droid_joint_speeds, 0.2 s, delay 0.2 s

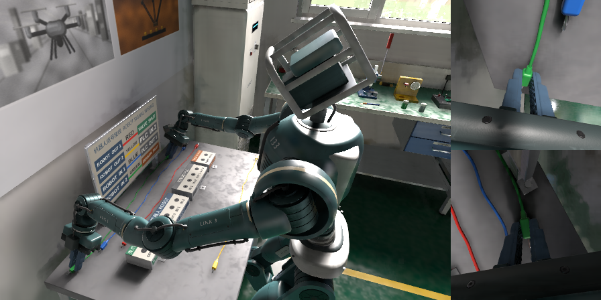R joints 53 27 -26 40 -119 74 -85, 640 -325 820, 28 38 -88, 94 -29 18, 12. L joints 64 17 -64 39 36 -81 103, 641 313 819, 15 40 -90, -98 17 -8, 12. Torso joints 410. Base. Camera 74 714 1624, 22 -81 -55, -95 -29 5

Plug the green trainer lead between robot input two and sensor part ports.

[0.25, 0.05, -0.25, -0.31, -0.18, 0.04, -0.43, 1.00, 0.01, 0.03, -0.02, 0.59, 0.02, -0.45, 0.34, 1.00, 0.000, 0.000, 0.000, 0.00]
